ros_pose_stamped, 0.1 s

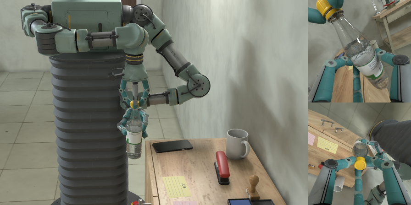R 425 177 236, 0 0 -100, -100 -1 0, 23, tips 0 -19 145, 15 14 145, -19 6 145. L 421 190 123, 99 7 -9, 7 -100 0, 41, tips 0 47 147, 9 -17 139, -10 -16 140. Camera 1843 121 815, -92 8 -38, 8 100 1
right_pose: {position: {x: 0.4253, y: 0.1771, z: 0.2362}, orientation: {x: 0.711, y: -0.704, z: 0.000, w: 0.000}}
right_gripper: {position: 0.0234}
right_thumb: {thumb_x: 0.0000, thumb_y: -0.0187, thumb_z: 0.1451}
right_index: {index_x: 0.0150, index_y: 0.0141, index_z: 0.1451}
right_middle: {middle_x: -0.0189, middle_y: 0.0059, middle_z: 0.1454}
left_pose: {position: {x: 0.4213, y: 0.1904, z: 0.1226}, orientation: {x: -0.738, y: -0.027, z: -0.674, w: 0.023}}
left_gripper: {position: 0.0411}
left_thumb: {thumb_x: 0.0000, thumb_y: 0.0471, thumb_z: 0.1470}
left_index: {index_x: 0.0090, index_y: -0.0167, index_z: 0.1395}
left_middle: {middle_x: -0.0104, middle_y: -0.0165, middle_z: 0.1401}

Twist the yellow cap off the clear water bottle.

right_pose: {position: {x: 0.4248, y: 0.1774, z: 0.2368}, orientation: {x: 0.729, y: -0.685, z: 0.000, w: 0.001}}
right_gripper: {position: 0.0330}
right_thumb: {thumb_x: -0.0020, thumb_y: 0.0143, thumb_z: 0.1231}
right_index: {index_x: -0.0150, index_y: -0.0259, index_z: 0.1071}
right_middle: {middle_x: 0.0311, middle_y: -0.0001, middle_z: 0.1054}
left_pose: {position: {x: 0.4212, y: 0.1898, z: 0.1230}, orientation: {x: -0.739, y: -0.019, z: -0.674, w: 0.015}}
left_gripper: {position: 0.0261}
left_thumb: {thumb_x: 0.0000, thumb_y: 0.0171, thumb_z: 0.1390}
left_index: {index_x: 0.0043, index_y: 0.0010, index_z: 0.1348}
left_middle: {middle_x: -0.0011, middle_y: -0.0039, middle_z: 0.1339}
